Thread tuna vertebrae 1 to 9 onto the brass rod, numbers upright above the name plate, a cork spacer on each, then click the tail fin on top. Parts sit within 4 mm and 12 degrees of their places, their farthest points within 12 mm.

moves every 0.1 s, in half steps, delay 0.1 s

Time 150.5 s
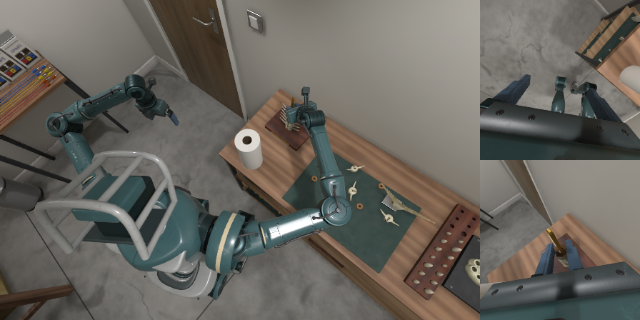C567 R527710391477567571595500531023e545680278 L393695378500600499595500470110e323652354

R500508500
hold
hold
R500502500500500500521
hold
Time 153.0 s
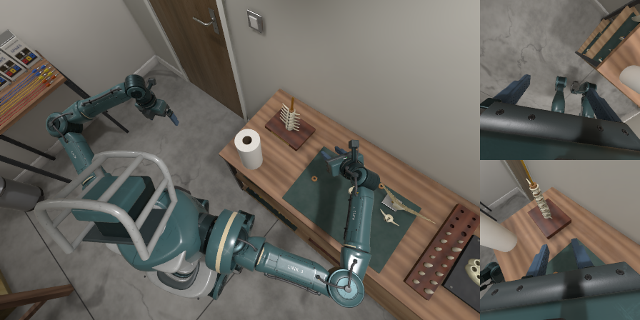C567 R562712334478567571596500529044e542675226 L393695378500600499595500470110e323652354

R562566436e492502481
R561570437e496500491
R558572439497502500500e500504497
R555568443
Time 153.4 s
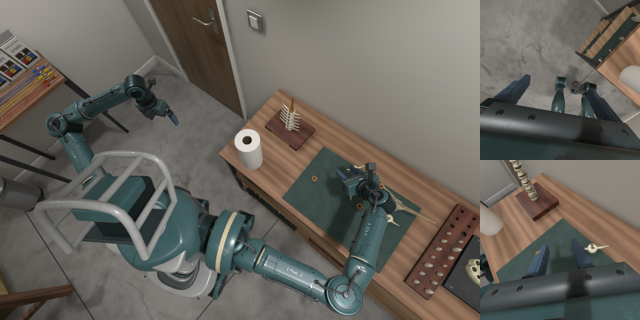C567 R575727320478567571596500529044e541676224 L393695378500600499595500470110e323652354

R545556453
R531540468
R518522480
hold
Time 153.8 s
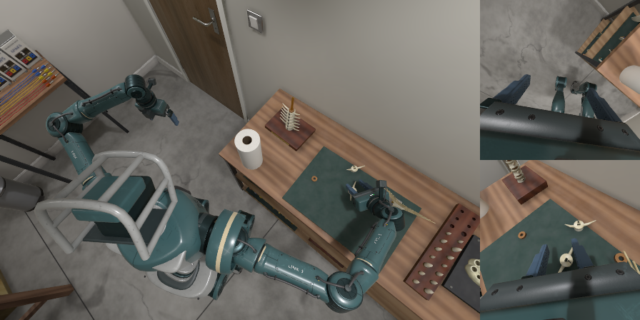C567 R584738311478567571596501529044e542676226 L393695378500600499595500470110e323652354

hold
hold
hold
hold
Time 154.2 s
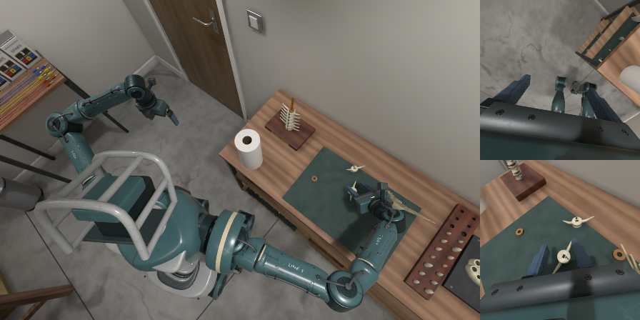C567 R584738310479567571596500529044e542676226 L393695378500600499595500470110e323652354

R500512497
R502526496
R502538496
R500544497
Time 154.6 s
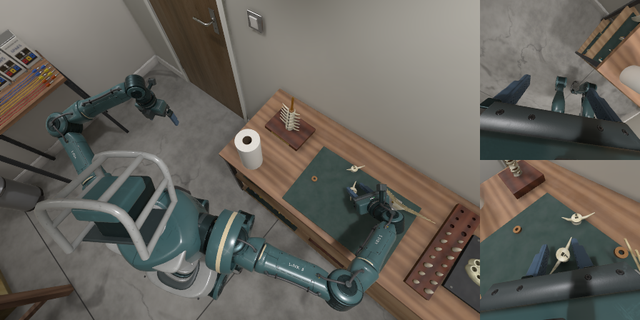C567 R584743309478567571596500529044e543677227 L393695378500600499595500470110e323652354

R500536497
R502522499
R500510500
hold
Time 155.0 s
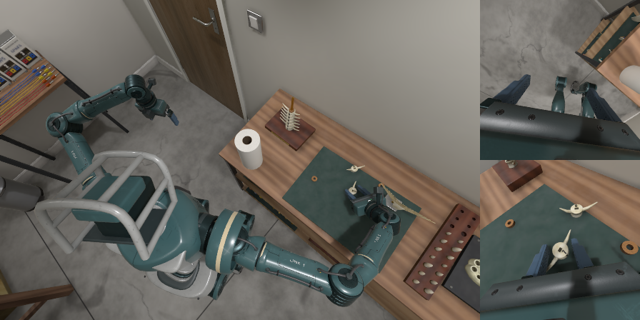C567 R585748309479567571596500529044e544678230 L393695378500600499595500470110e323652354

R500500500
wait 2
R500500500502500499482
R500498500
R500498500500500500500
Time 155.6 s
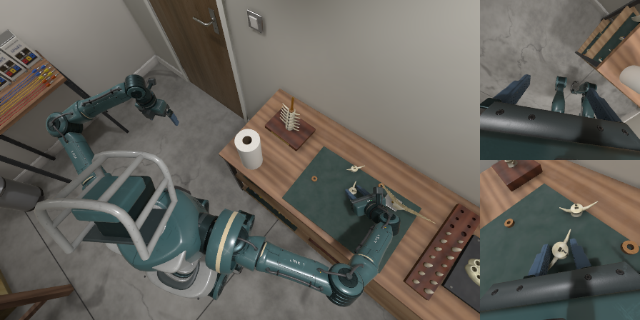C567 R585748309479567571596500529031e543678229 L393695378500600499595500470110e323652354

hold
hold
R500500500500500500494
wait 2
R500498500
R500484500
R500468503500502500500
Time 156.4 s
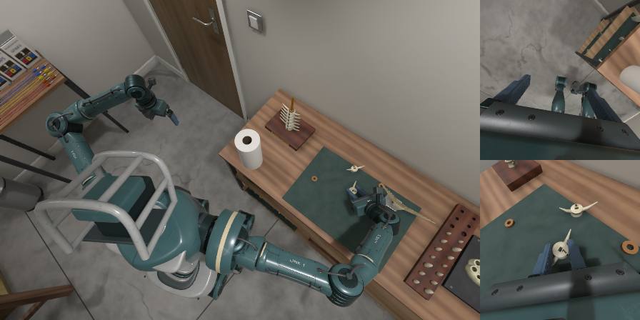C567 R585748309479567571596500529030e543677229 L393695378500600499595500470110e323652354

R492450513500508500500
R484438529500516500500
R476440546500526500500
R470446558501532502500
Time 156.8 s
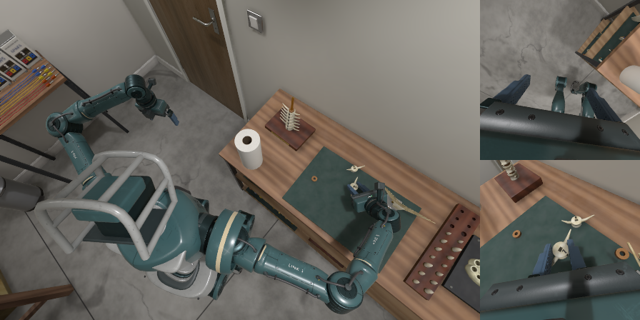C567 R582737314486567573598500520030e541675223 L393695378500600499595500470110e323652354

R468450562501536502500e492490486
R467450560501536502500
R470452558501534502500
R469456556500534503500
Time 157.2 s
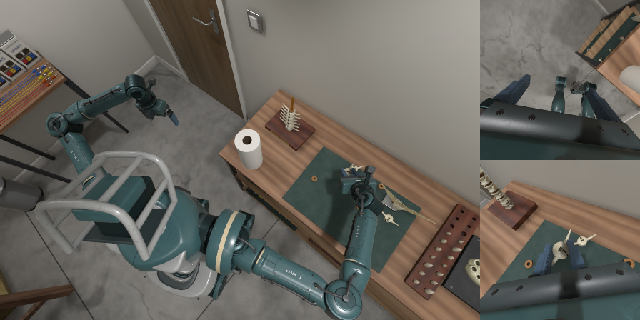C567 R575725327505567574600499493030e540672222 L393695378500600499595500470110e323652354

R468458555500534503500
R468458552501532502500
R468460552501534502500
R468460555500536500500
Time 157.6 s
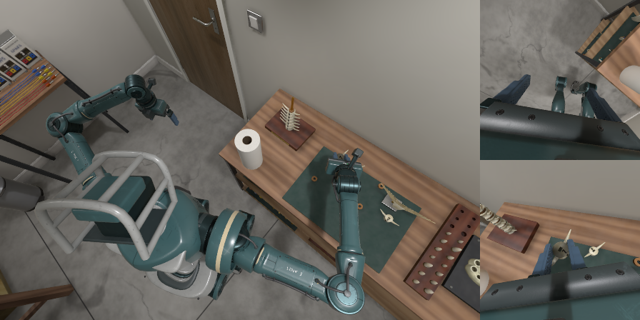C567 R569716339523567570595500469030e543673229 L393695378500600499595500470110e323652354

R467458553500536500500
R465458552500538500500
R462462549500538500500
R460464548500538500500
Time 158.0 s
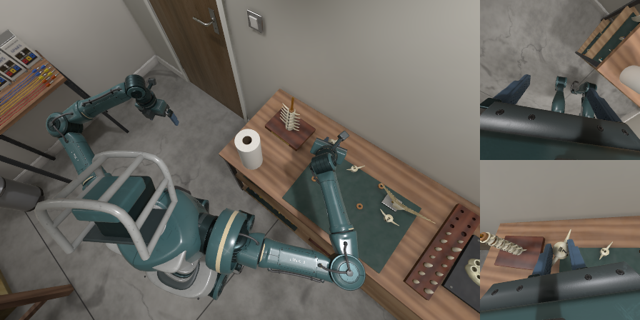C567 R561707351542567561583500444030e548680246 L393695378500600499595500470110e323652354

R459466546500536500500
R458468545498536501500
R457470543498536501500
R456472541500536500500
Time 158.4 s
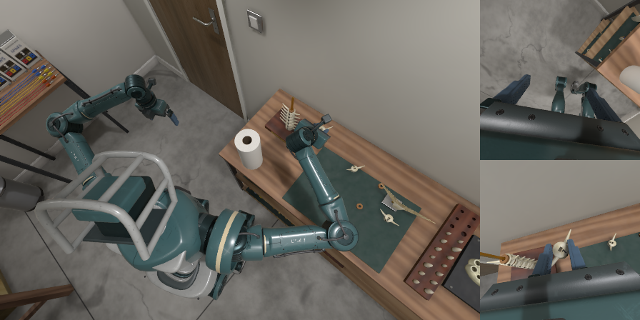C567 R551699361557567547564500423030e546684272 L393695378500600499595500470110e323652354

R452474539500536500500e468484611
R451474538500536500500e464464602
R451474538499536498500e458452596
R448476537498536501500e450442589 Le501500502
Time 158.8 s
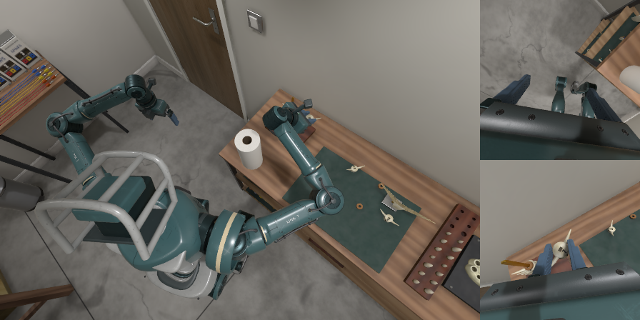C567 R541694370568567530540500408030e538678295 L393695378500600499595500470110e323652354

R445478537498536501500e446422575
R447480535500536500500e435406568
R448478534500536500500e425408560
R448476534500536500500e412424560
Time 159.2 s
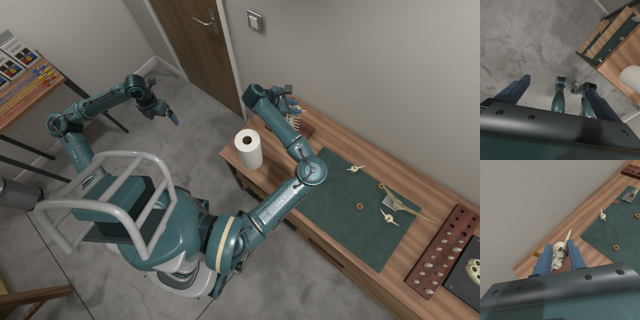C567 R529689378574567510513500401030e524659311 L393695378500600499595500470110e323652355

R455480530501530502500e420448550
R466484522501522502500e437468535
R481492511500514500500e461484521
R491498504
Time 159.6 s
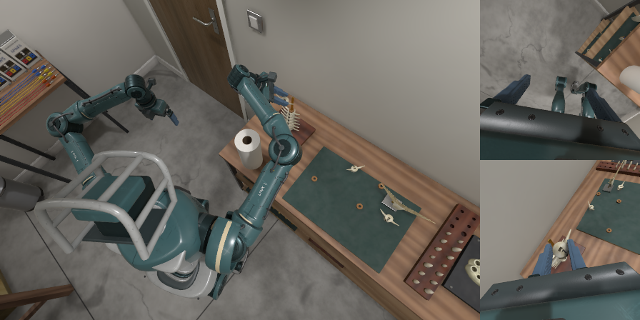C567 R520684384574567494492500400030e509651319 L393695378500600499595500470110e323652355

R498500501
hold
hold
R504500502
R515502507
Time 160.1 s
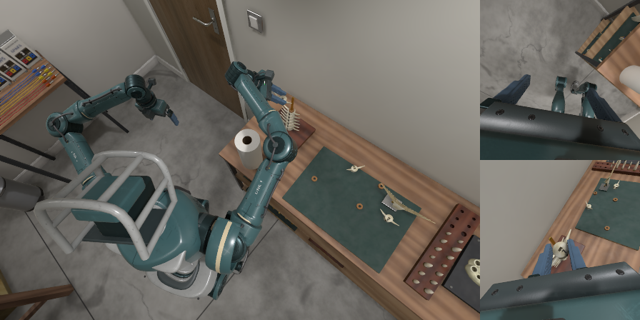C567 R519684384574567493491500400030e509651319 L393695378500600499595500470110e323652355

R529504514
R544504520
R548504522
R533508516
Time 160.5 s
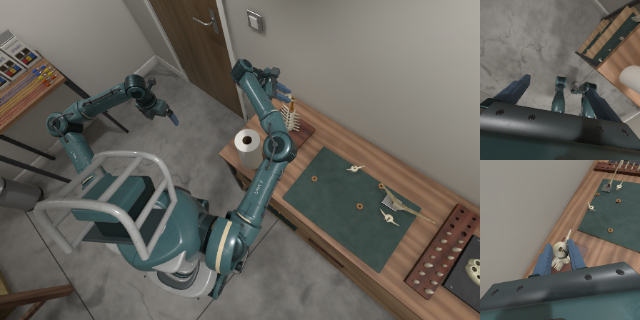C567 R527685387574567493491499400030e508653320 L393695378500600499595500470110e323652355

R516510508
R505512504
R501514502
R500516500
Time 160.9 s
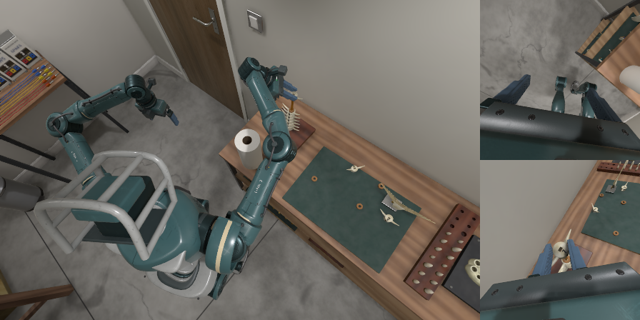C567 R530687389574567493491500400030e509654321 L393695378500600499595500470110e323652355

R500526500
R503550500
R501568502
R501574502
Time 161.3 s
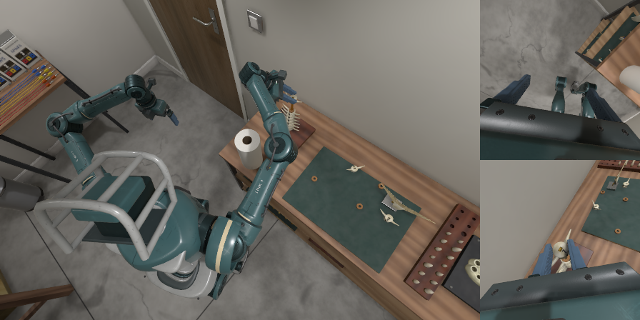C567 R530696389574567493491500400030e510659321 L393695378500600499595500470110e323652355

R501566502
R502546499501500502500
R502528499
R501512502
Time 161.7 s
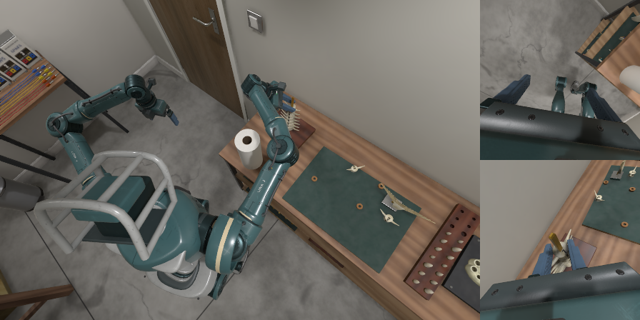C567 R530708389574567493491500400030e512664321 L393695378500600499595500470110e323652355

hold
hold
R501502502
hold
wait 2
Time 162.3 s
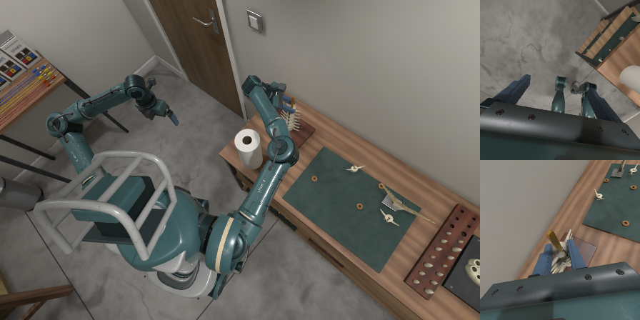C567 R530708389574567493491500400030e511664321 L393695378500600499595500470110e323652355

R500500500
hold
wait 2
R500502500500500500514
hold
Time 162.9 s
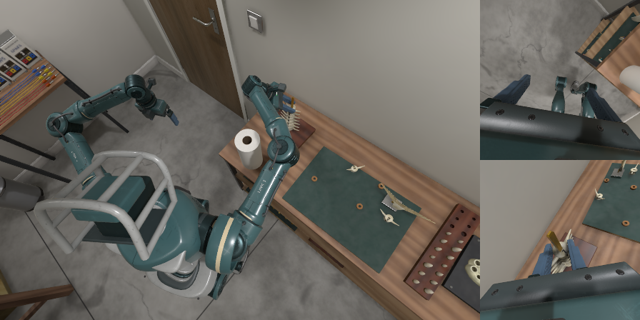C567 R530708389574567493491500400030e512664321 L393695378500600499595500470110e323652355

hold
hold
R500498500
R498492501
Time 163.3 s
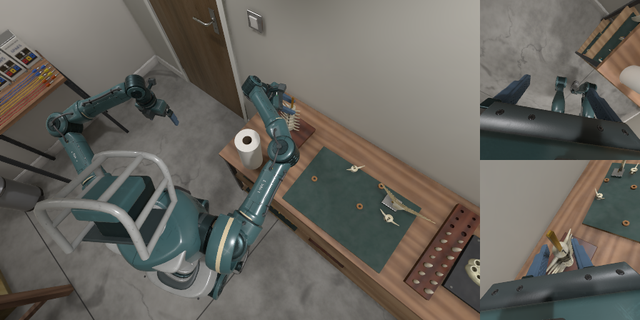C567 R530708389574567493491500400044e512664321 L393695378500600499595500470110e323652355

R496482501
R486462500
R472442502
R464430498e475454503
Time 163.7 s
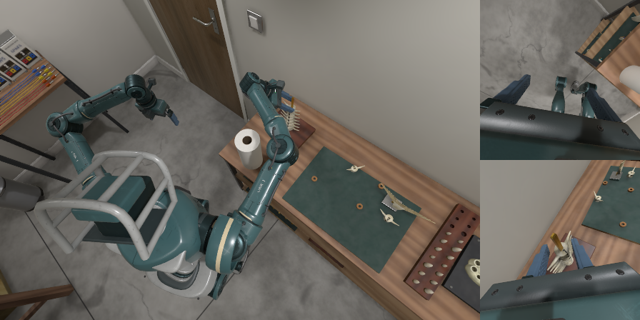C567 R527700389574567493491500400044e510660322 L393695378500600499595500470110e323652355

R465424488500504500500e470434496
R484420477499508498500e475428486
R506420471500508500500e487430478
R516438474500508500500e494448477
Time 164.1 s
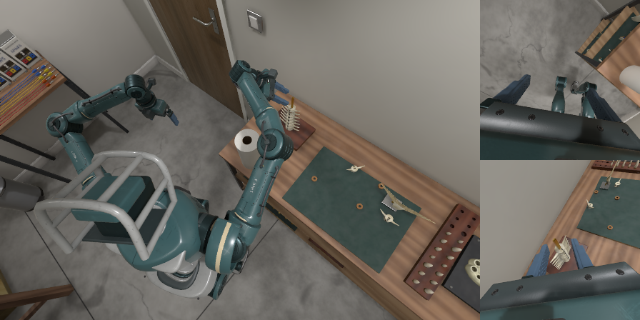C567 R523683385574567490487500401044e505645319 L393695378500600499595500470110e323652355

R512458482500506500500e497470485
R506480491
hold
hold
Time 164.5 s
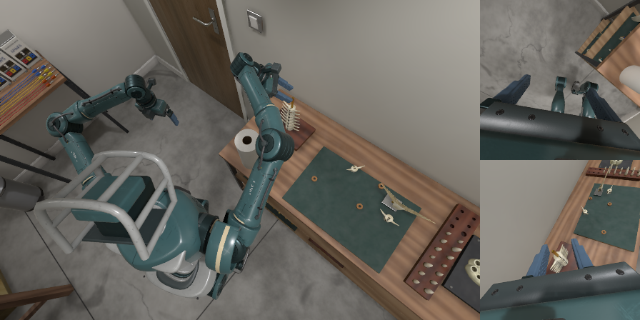C567 R524677382573567489485500401044e505641317 L393695378500600499595500470110e323652355

hold
B501499502
B505496513
B512492530
B518487547
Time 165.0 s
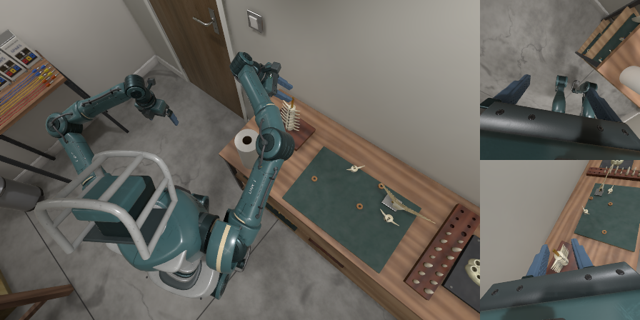C567 R523677386574567491487500401044e505641322 L391695379500600499596500472110e322652352

B522484557
B523483559
B522485554
B517488543
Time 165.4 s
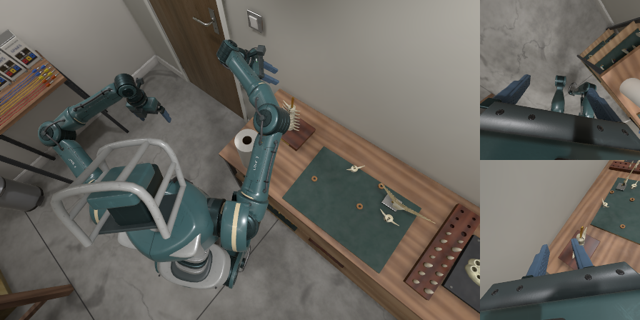C567 R509677411574567503504500400044e502641345 L381695381500600499599500489110e317652343

B510493526
hold
hold
R500498500
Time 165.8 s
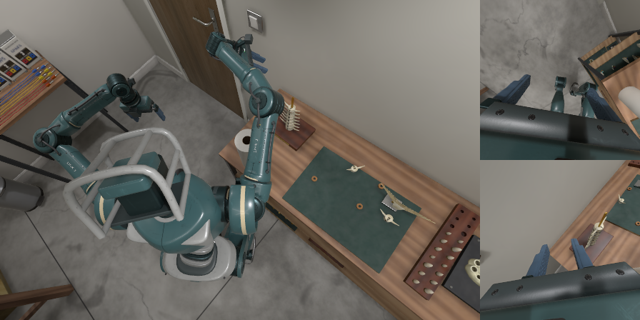C567 R503677420574567508511500401044e501641351 L377695381500600499600500496110e316652340

hold
hold
R513502494500502500500
R531504485
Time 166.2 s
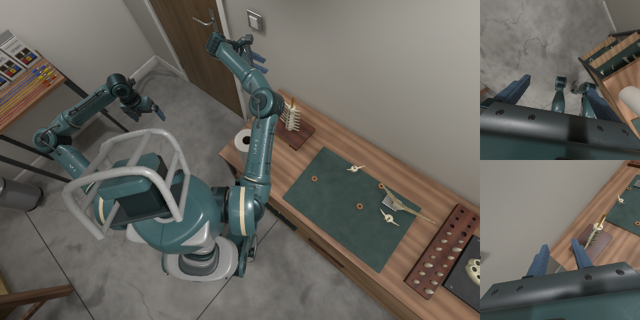C567 R504677419574567507510500401044e502641350 L377695381500600499600500495110e316652340

R558508471500504500500
R578510462500508500500
R591512455500510500500
R596514452500510500500
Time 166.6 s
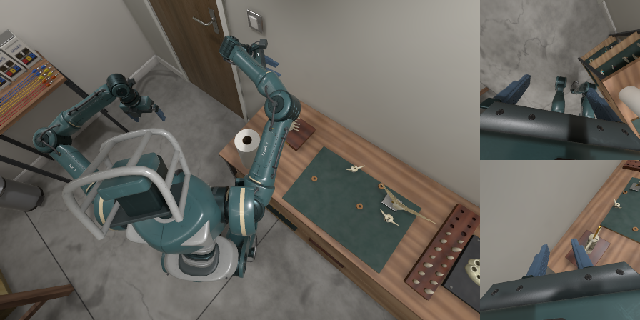C567 R520679411574567504505500400044e516640344 L377695381500600499600500495110e316652340

R595516447500512500500
R594518446500512500500
R591522445498514501500
R590524444498516501500
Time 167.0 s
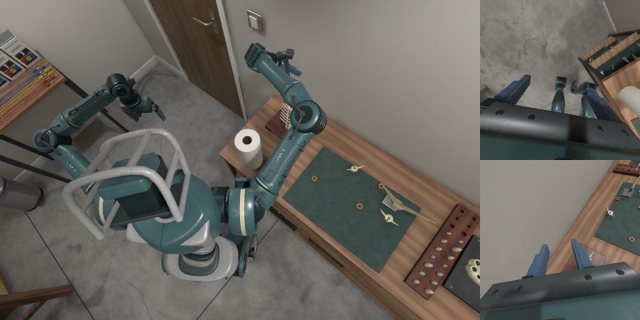C567 R541683399574567497496500400044e533643334 L377695381500600499600500495110e316652340

R588526440500518500500e551514451
R586528439499518498500
R582530437500520500500
R581534435500522500500
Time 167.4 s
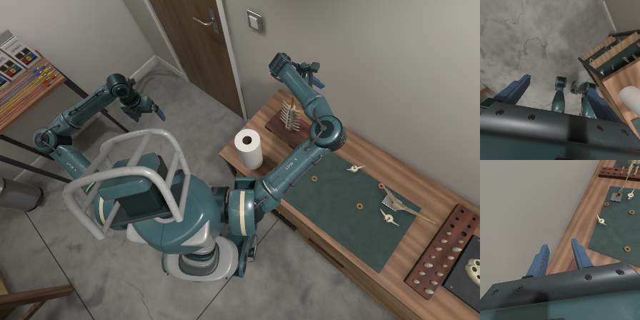C567 R560690386573567487482500402044e544647322 L377695381500600499600500495110e316652340

R577536433500524500500
R576538431500524500500
R573542431500526500500
R569544429500528500500
